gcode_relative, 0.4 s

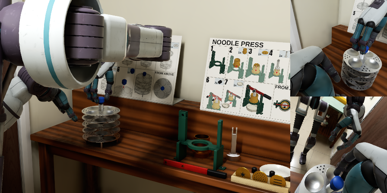R 736 36 200, 0 1 -100, -87 49 0, 38, tips 21 29 153, 34 87 155, 9 87 154. L 554 78 170, 33 -46 -82, -81 -59 0, 18, tips 21 -31 153, 23 -85 155, 9 -54 92. Base. Camera -841 -627 625, 93 28 -24, 29 -96 1

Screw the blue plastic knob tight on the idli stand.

T1 G91 G1 X-2.9 Y-3.4 Z-1.2 A0.0 B0.0 C0.0 S31.5
T1 M100 (thumb) -0.1 3.9 0.0
T1 M100 (index) 0.0 -5.5 0.0
T1 M100 (middle) -0.2 -5.8 0.1
T2 G91 G1 X0.0 Y0.0 Z0.0 A0.0 B0.0 C0.0 S17.9
